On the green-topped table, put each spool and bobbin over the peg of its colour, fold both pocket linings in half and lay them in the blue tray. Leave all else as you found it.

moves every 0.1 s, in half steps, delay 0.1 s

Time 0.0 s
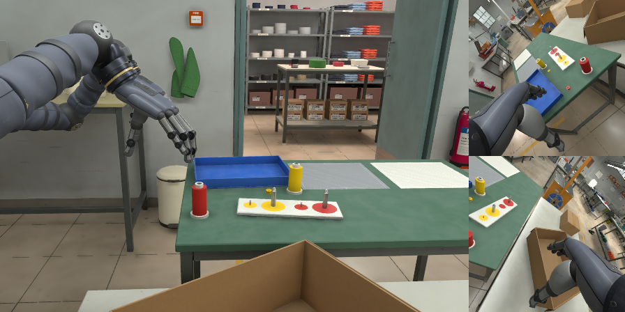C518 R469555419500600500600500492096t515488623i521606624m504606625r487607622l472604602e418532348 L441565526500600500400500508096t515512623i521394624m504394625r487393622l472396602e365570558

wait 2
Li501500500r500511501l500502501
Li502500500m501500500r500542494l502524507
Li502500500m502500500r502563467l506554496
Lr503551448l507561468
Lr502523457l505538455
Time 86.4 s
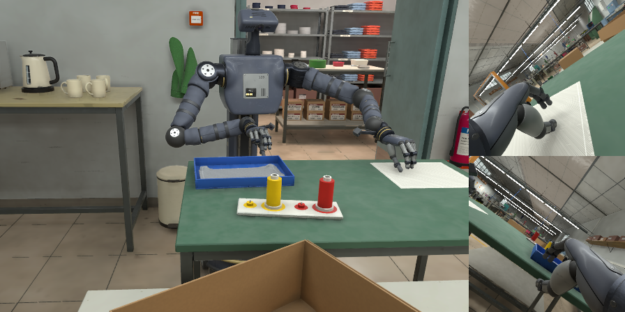C518 R533613605519566427516425436044t515517624i524576625m507576625r490540566l478539560e440611649 L650611565520582446472557577028t514474624i524431626m506430625r490460566l478461559e648573688

R506518502496500499500 L433502509e496506494
R504512501 L427502511t501503501e496506494
R502506501 L427502511t501504501e493510491
L427502511t502505501e489512488
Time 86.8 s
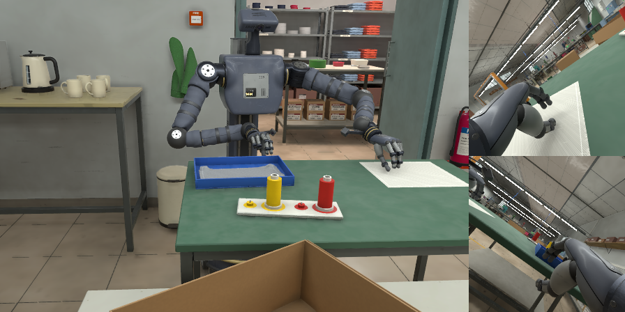C518 R535617605519564426516424438044t515517624i524576625m507576625r490540566l478539560e441613650 L636611567520582446472558577027t514473624i524431626m506430625r490460566l478461559e647575687

L425502510e487512487
L425502510t502506501e484516484
L425502510e483514481
L425504510t502506501e482514479
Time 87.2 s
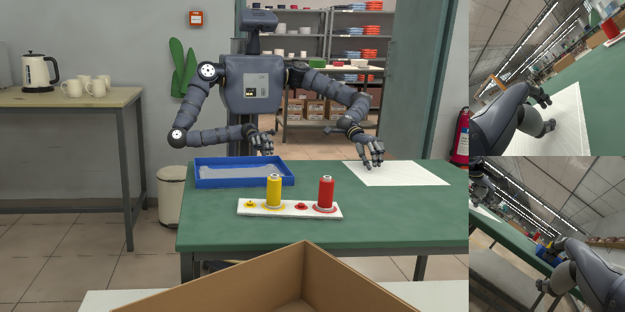C518 R535617605519564426516424438044t515517624i524576625m507576625r490540566l478539560e441612650 L620611569520582446472558577028t514474624i524431626m506430625r490460566l478461559e644577683

L425504510t502506501e480514478
L424504512t502506501e477516475
L424504512t503507501e475516474
L425504510e471518473
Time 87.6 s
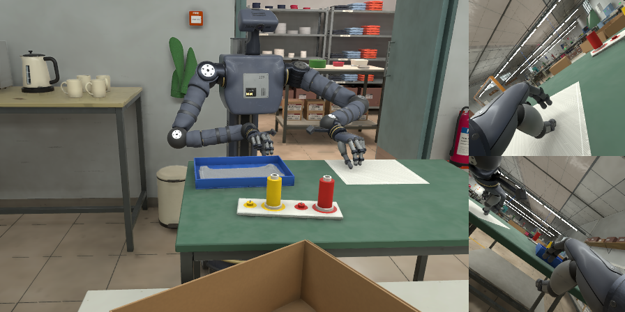C518 R535617605519565426516424438044t515517624i524576625m507576625r490540566l478539560e441613650 L605611571520582446472558577029t514475624i524431626m506430625r490460566l478461559e639580678

L425504510e467518472
L425504510t503507501e466516469
L424504512e464516469
L427504511e462516470
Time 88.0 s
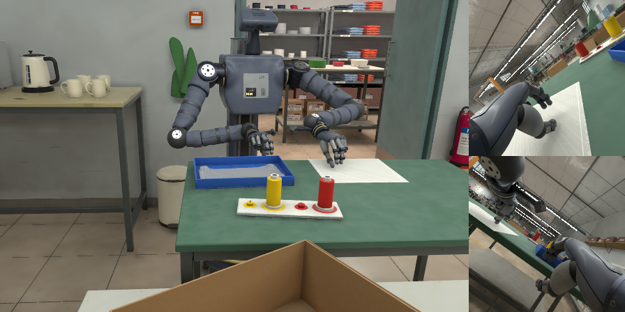C518 R535617605519565426516424438044t515517624i524576625m507576625r490540566l478539560e441613650 L589611574520582446472558577029t515475624i524431626m506430625r490460566l478461559e632584672

L440504507
L456504504
L478506503
L491506501
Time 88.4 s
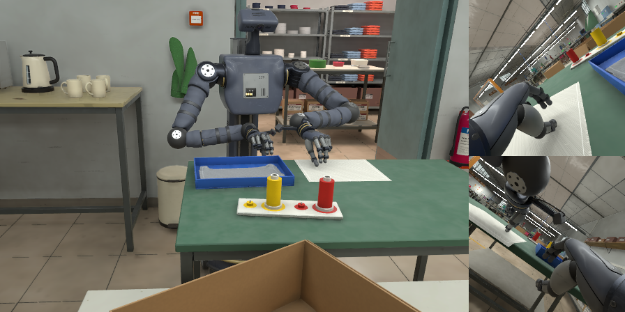C518 R535617605519564426516424438044t515517624i524576625m507576625r490540566l478539560e441613650 L578611575520582446472558577030t515476624i524431626m506430625r490460566l478461559e627586668

hold
hold
R513502500 L498488499t502507501
R527502501 L501472503t502512501i500496500m500496500
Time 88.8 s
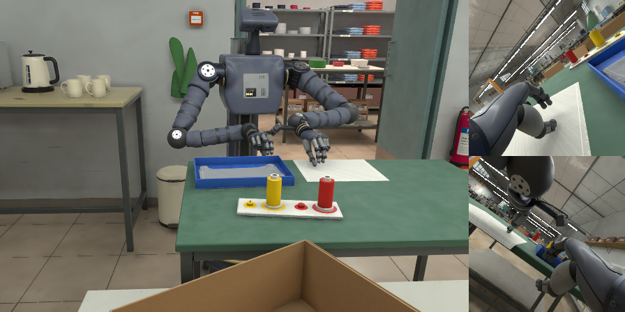C518 R536617605519565426516424437044t515517624i524576625m507576625r490540566l478539560e442613650 L577610575520582446472557577033t516478625i524431626m506430625r490460566l478461559e627586668

R549502500 L515464512498504499500t500510500i500493500m500493500
R563504501e566514493 L532470524494510500500t499502500
R571506501e573512491 L556484545492516499500t498498499e572478567
R573506502e576512494 L575498564490522499500e590474601
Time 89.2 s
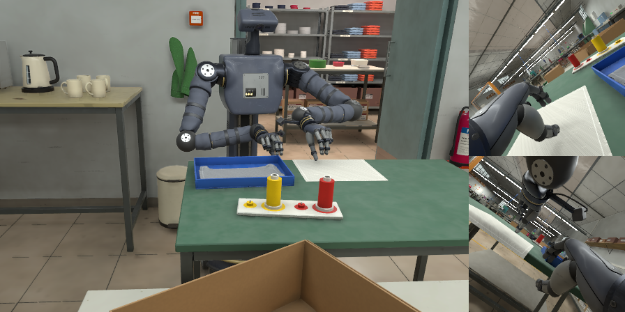C518 R548618605519565426516424437044t515517624i524576625m507576625r490540566l478539560e454616649 L583604581516580442478560577046t516485625i524424626m506424625r490460566l478461559e636582675

R573504502e573510498 L583502573487526500500e592470625
R567504502e567506502 L585502574485526499500t500499500e578464635
R551504501e550502502 L583502573485526499500e562458638
R532502500e532500500 L583504573487526500500e548452635
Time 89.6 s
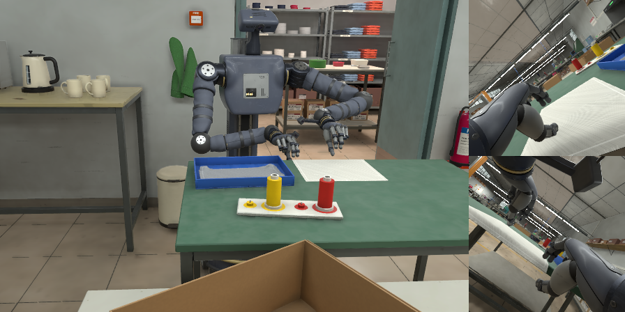C518 R562619606519564426516424438044t515517624i524576625m507576625r490540566l478539560e469617649 L601604596505573432493568573044t515483624i524424626m506423625r490460566l478461559e654575704

R515500501 L581504570488524498500e534448628
L579508565488524498500e518454612
L564534548490518499500e504484575
L547562525492510499500
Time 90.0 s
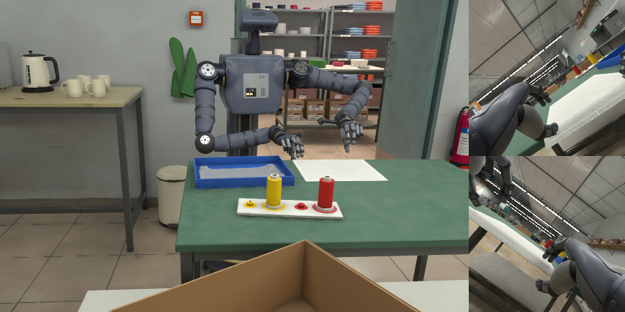C518 R564619606519564426516424438044t515517624i524576625m507576625r490540566l478539560e470617649 L617607609494567426505574567044t515483624i524424626m506423625r490460566l478461559e658566727

L530568506493506502500
L516556497
L506532496497500501500
L501510498
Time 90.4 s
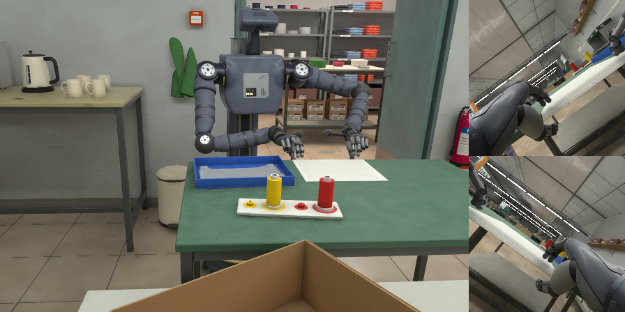C518 R564619606519565426516424437044t515517624i524576625m507576625r490540566l478539560e470617649 L621619610492564424506577564044t515483624i524424626m506423625r490460566l478461559e657572727

hold
hold
R501500490 L499500489
R501500479 L501500479
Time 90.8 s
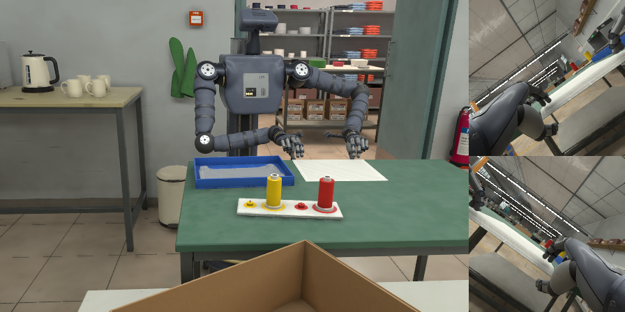C518 R564619605519565426516424438044t515517624i524576625m507576625r490540566l478539560e470617648 L621619609492564424506577564044t515483624i524424626m506423625r490460566l478461559e657573726

R502500471 L501500473
R502500469 L502500471
R501500473 L501498473
R501498479t500502500 L502496477i500501500
